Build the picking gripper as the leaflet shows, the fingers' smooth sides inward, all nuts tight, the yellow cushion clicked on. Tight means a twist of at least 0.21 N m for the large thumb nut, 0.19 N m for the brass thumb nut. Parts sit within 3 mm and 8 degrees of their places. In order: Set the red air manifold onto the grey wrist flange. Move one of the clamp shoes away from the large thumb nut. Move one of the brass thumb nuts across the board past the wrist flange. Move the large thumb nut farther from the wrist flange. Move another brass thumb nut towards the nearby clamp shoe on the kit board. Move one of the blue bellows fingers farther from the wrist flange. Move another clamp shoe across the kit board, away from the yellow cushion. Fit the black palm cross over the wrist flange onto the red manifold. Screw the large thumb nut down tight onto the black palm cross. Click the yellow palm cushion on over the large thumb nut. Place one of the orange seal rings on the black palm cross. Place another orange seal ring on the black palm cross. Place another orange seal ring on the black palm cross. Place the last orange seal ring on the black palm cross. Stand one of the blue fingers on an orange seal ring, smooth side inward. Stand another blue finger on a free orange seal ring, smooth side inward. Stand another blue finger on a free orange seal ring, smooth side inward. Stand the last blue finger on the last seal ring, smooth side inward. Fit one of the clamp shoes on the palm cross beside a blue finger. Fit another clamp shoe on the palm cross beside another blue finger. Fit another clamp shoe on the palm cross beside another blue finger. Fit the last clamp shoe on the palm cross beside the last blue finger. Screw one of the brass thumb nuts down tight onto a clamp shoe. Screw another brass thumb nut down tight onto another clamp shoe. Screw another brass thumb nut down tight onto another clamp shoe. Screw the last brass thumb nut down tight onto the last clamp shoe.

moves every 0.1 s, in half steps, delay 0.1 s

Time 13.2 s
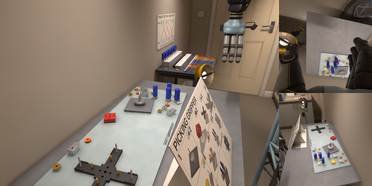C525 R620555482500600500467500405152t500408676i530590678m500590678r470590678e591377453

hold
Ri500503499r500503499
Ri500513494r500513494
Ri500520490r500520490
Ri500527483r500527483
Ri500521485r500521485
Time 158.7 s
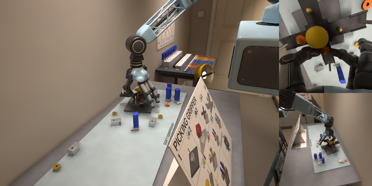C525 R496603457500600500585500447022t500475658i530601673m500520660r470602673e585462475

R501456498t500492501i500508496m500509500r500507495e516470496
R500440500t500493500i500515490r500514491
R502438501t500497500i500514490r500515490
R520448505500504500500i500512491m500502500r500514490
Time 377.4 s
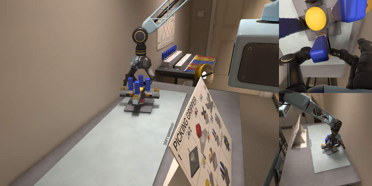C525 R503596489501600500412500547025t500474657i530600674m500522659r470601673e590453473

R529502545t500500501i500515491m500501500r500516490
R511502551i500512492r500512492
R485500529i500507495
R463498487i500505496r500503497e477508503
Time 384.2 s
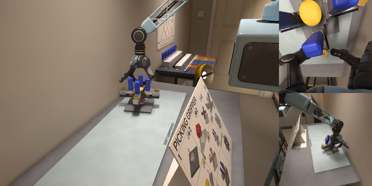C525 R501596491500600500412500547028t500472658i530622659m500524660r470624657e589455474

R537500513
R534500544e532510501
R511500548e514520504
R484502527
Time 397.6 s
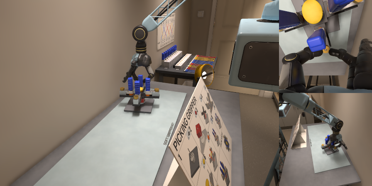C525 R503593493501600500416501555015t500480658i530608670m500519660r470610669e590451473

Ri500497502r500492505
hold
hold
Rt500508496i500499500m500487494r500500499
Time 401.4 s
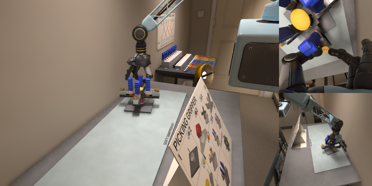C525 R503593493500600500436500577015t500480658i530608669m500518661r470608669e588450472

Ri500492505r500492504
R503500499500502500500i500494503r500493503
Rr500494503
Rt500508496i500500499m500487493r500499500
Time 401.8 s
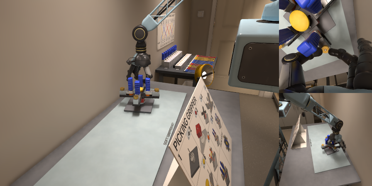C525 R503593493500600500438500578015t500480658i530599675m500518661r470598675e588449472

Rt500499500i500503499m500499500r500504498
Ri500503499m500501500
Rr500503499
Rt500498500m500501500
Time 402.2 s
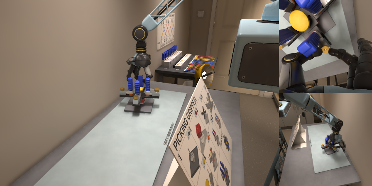C525 R503593493500600500438500579016t500479658i530600674m500518661r470599674e588449472

Rt500498500m500501500
Rt500495500i500502499m500506500r500501499
Rt500492500i500513492m500509499r500513493
Rt500494500i500515490m500507499r500518489
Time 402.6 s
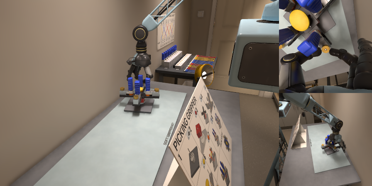C525 R503593493500600500438500579023t500476658i530602673m500522661r470601673e588449472

Ri500517488m500503500r500516489
Ri500513490r500510491
Rr500508493
Ri500504496
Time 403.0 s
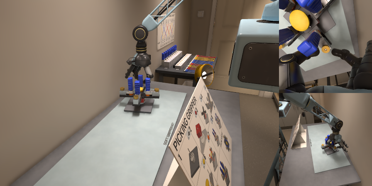C525 R503593493500600500438500579032t500471658i530621660m500527661r470618663e588449472

Ri500502498
R500498500500482500500r500505496
R500498500500450500500r500504496e514516504
R500500500500424500500i500501499r500502498
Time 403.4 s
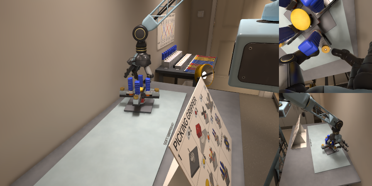C525 R503593493500600500432500573033t500471658i530624657m500527661r470623658e588449472

R502502501500414500500r500501499e519520504
R500498500500414500500t500501500m500499500
R500500500500438500500t500504500m500495500e511512502
R500500500t500505500m500494500
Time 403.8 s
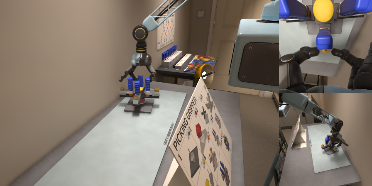C525 R503593493500600499403500522032t500471658i530625657m500526661r470625657e592453473

Rm500494500
Rt500503500m500494500
R500500500500500500500t500503500m500494500
R500500500t500503499m500499499
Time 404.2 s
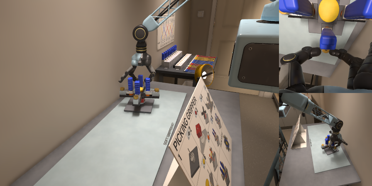C525 R503593493500600499401500517021t500476658i530625657m500520661r470625657e592454473

Rt500504500
Rt500504500
Rt500504500
Rt500504500
Rt500504500
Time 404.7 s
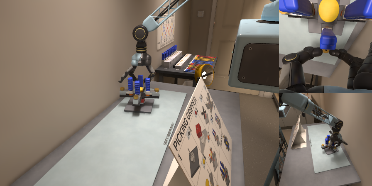C525 R503593493500600499401500517016t500481658i530625657m500520660r470625657e592454473

Rt500502498i500499501m500493497r500498501
Rt500507495i500495505m500484492r500494505
Rt500513491i500493506m500476485r500493506
R500500500500516500500t500514491i500493506m500475485r500492506
R500500500500540500500t500515491i500492506r500492506e496494500
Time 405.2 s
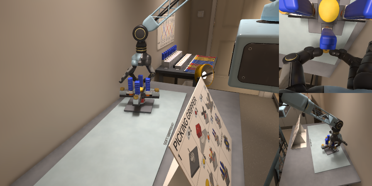C525 R503593493500600499401500517016t500481658i530621660m500520660r470620661e592454473

R500500500500556500500i500492506m500474485r500492506
R500500500500560500500i500492506r500492505e492488498
R500500500500544500500i500492505r500492505
Rt500515490i500492505r500492505
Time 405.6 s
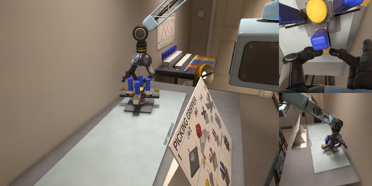C525 R503593493500600500412500547016t500481659i530611668m500520661r470610668e591452473

Ri500494504r500492505
Ri500494503r500492504
Rt500514491i500496502m500476486
Rt500507496i500500499m500489494r500501500
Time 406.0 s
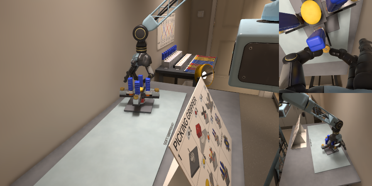C525 R503593493500600499416500554016t500481659i530603673m500520661r470600674e590451473

Rt500499500i500504498m500499500r500505498
Rm500501500
Rt500499500
Rt500498500m500502500r500501499
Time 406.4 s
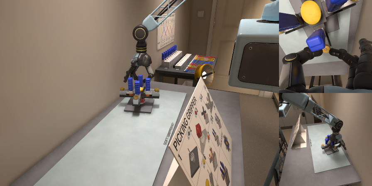C525 R503593493500600499416500555017t500480659i530605672m500520661r470602673e590451473

Rt500497500i500502499m500503500r500503498
Rt500493499i500511493m500505499r500512492
Rt500492499i500513491m500506499r500516489
Ri500513490m500503499r500516489
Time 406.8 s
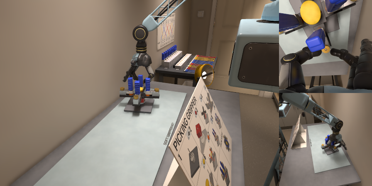C525 R503593493500600499417500555025t500476658i530612668m500524660r470609668e590452473

Rt500497500i500509492m500501500r500511492
Ri500505496r500506495
Ri500505496
Rr500502498
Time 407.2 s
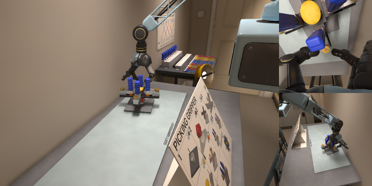C525 R503593493500600500417500555032t500471658i530620662m500527660r470622659e590452473

Ri500504496
R500498500500482500500r500504496e506506501
R500500500500456500500t500501500m500499500r500503497
R500500500500456500500t500504500m500496500
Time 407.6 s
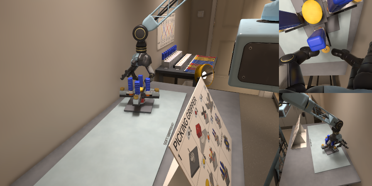C525 R503593493500600499412500548032t500471658i530624657m500527660r470622659e591452473

Rt500505500m500495500
R500500500500494500500m500495500
Rt500503500m500495500
Rt500503500m500495500
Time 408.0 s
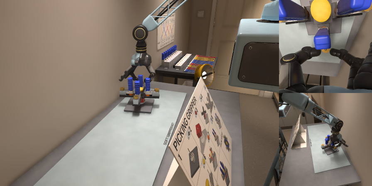C525 R503593493500600499406500533022t500476658i530625657m500521660r470621660e591453473

Rt500503500m500495500
Rt500504500m500499500
Rt500504499m500500499
Rt500504499
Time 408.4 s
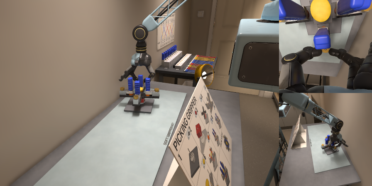C525 R503593493500600499406500533017t500479658i530625657m500519661r470621660e591453473

Rt500504500
Rt500502498i500499501m500493497r500503498
Rt500507495i500494505m500484492r500499500
Rt500512492i500493506m500475486r500495504
Rt500514491i500492506m500475485r500492506
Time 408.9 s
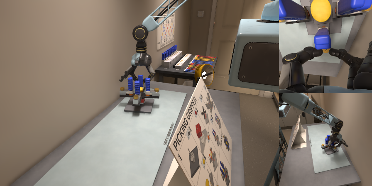C525 R503593493500600499406500533016t500480658i530621660m500519660r470621660e591453473

R501500498500518500500t500515491i500492506m500475485r500492506e500500500
R501500498500540500500i500492506r500492506
R501500498500556500500i500492505r500492505e492490498
R500500500500560500500i500492505r500492505
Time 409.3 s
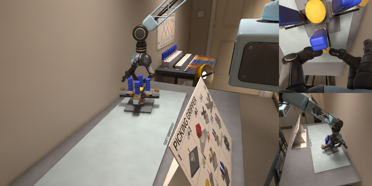C525 R503593493500600499413500549016t500480659i530612667m500520661r470611667e591452473

R500500500500544500500i500492505m500474484r500492505e494494499
Ri500492505r500492505
R500500500500506500500i500492504r500492504
Ri500493504r500495502
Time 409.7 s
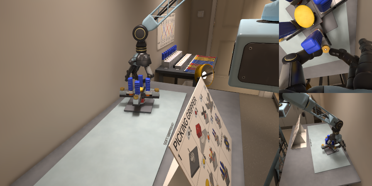C525 R503593493500600499427500568016t500480659i530602673m500520661r470601674e590451473

Rt500514491i500495502m500476486
Rt500506497i500501500m500489495r500501500
Rt500499500i500504498m500499500r500503499
Rm500501500
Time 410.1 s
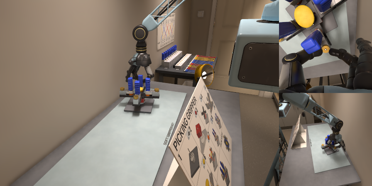C525 R503593493500600499427500568016t500480659i530598675m500520661r470599675e590451473

Rt500499500
Rt500498500m500502500
Rt500496500i500509495m500503500r500509494
Rt500494499i500516490m500504499r500516490
Rt500496499i500516489r500516489
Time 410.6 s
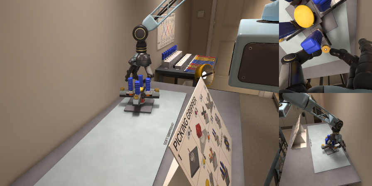C525 R503593493500600499427500569022t500477659i530606671m500522661r470605671e590451473

Ri500514490r500514490
Ri500509493r500510492
Ri500506495
Rr500503497
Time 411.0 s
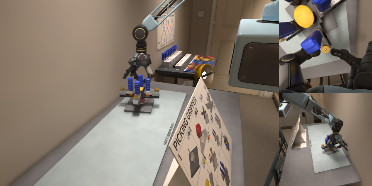C525 R503593493500600499427500569027t500474658i530623659m500524660r470622659e590451473

R500506500500478500500
R500514500500450500500i500501499r500501499e504520505
R494514490500452500500r500501499e502518504
R488508477502476501500e495506501
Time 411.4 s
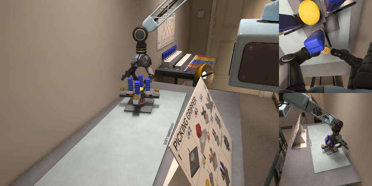C525 R503595493500600499414501552027t500474658i530624657m500524660r470624657e590452473

R496504472e496498500
R511504481
R527504509
R531502542
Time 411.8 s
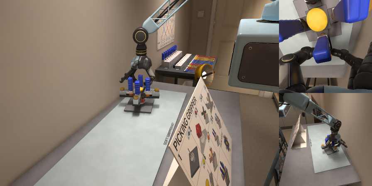C525 R503596488500600500412500547028t500474658i530625657m500526660r470624657e590453473

R518502552m500497499e517518503
R495502539m500494499
R469500500m500496499
R461498463
